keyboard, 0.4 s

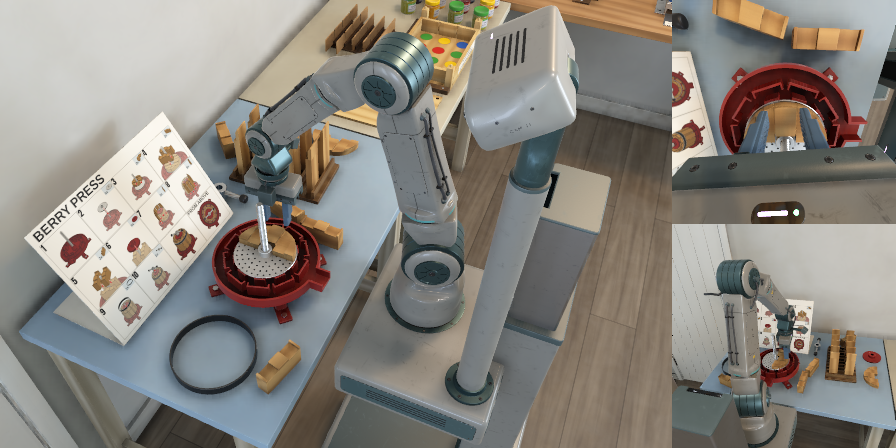R -132 1012 962, 0 100 0, 94 0 -34, 37. Base. Camera 1146, 0 73 68, 100 0 0

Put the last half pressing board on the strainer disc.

> d27 r34 w89 q30 z4
